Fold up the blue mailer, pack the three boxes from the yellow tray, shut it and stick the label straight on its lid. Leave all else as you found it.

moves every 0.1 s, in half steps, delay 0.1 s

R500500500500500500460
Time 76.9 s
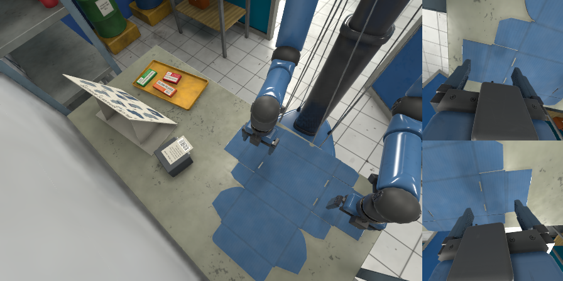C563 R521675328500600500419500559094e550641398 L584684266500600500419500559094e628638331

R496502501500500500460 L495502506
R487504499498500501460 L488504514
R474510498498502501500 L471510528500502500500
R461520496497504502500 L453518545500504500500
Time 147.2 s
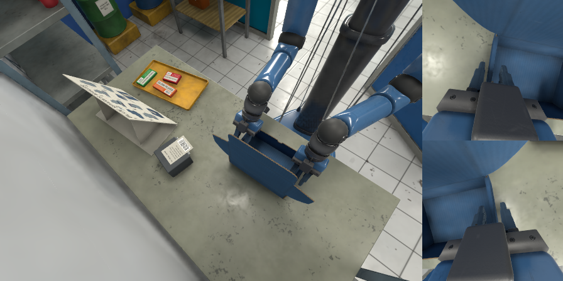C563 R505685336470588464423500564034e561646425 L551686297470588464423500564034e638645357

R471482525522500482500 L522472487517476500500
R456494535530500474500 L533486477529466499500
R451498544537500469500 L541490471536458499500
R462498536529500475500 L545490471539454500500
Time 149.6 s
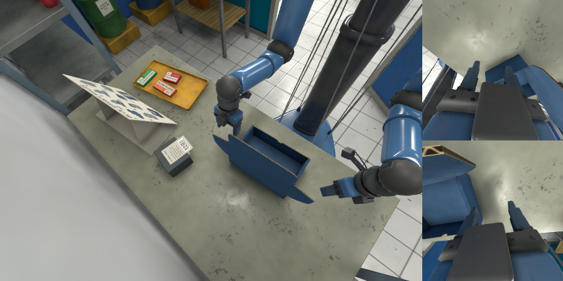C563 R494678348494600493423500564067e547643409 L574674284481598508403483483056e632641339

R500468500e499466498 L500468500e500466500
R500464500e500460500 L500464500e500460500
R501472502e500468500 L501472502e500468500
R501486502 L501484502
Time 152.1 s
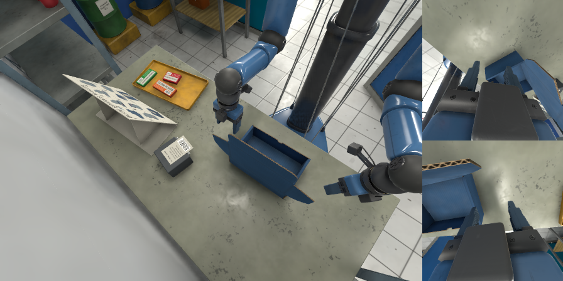C563 R494671347494600493423500564067e539636415 L575666284481598508403482483056e623634345

R527500486 L526498484 B501484501
R527500486502502499500 L526500484 B501484501
R527500486 L526500484 B502484501
R527498483 L525500483 B502483501
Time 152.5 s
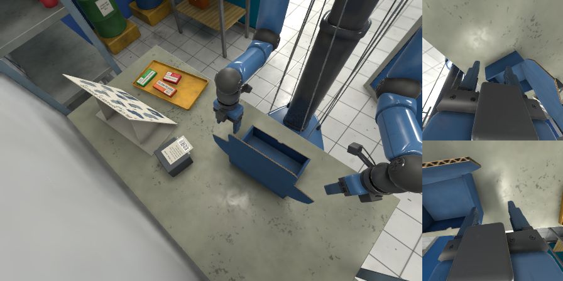C563 R494671348494600494423500564067e534636418 L575666284481598508403482483056e619634347

R527500483 L526500482 B501483501
R526500484 L526500484 B501484501
R525498487 L527498486 B501485501
R525498487 L524498486500502500500 B501485501
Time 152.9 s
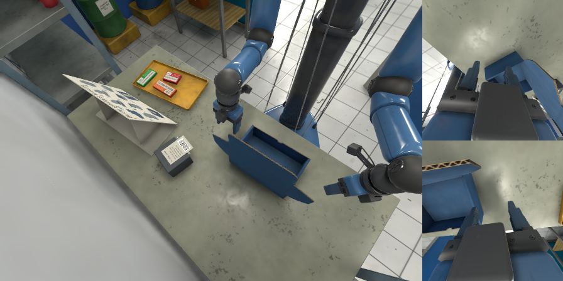C563 R494671348494600494423500564067e529636420 L574666284481598508403482482056e614633350

R525500487 L524500486 B501485501
R524500486 L522500487 B501486501
R522500487 L521500485 B501487501
R521498488 L520500486 B501487501
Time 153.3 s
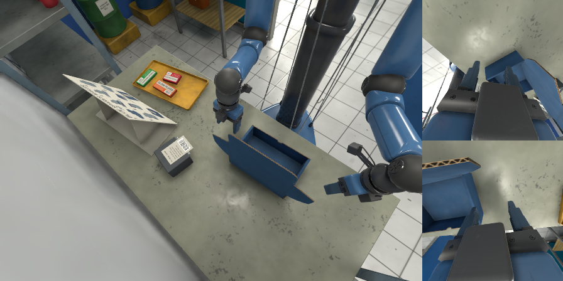C563 R494671348494600494423500564067e524636423 L575666284481598509403482483056e610633351

R519498489 L519500489 B501488501
R518500490 L518498490 B501490501
R517500493 L514498492 B501491500
R514500492500502500500 L514500492 B501492500
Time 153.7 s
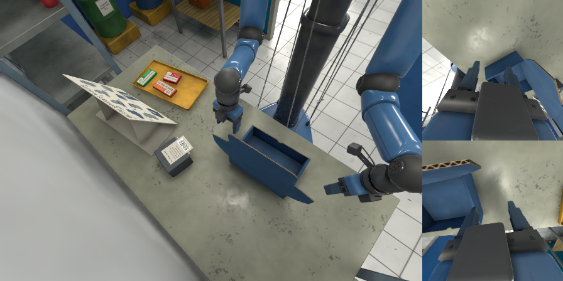C563 R494671348495600494423500563067e520636424 L574666284481598508403482483056e607632352

R513500494 L511500492 B500493500
R509498496 L510500493 B500494501
R508498497 L507500495 B500495501
L506498498 B501497500
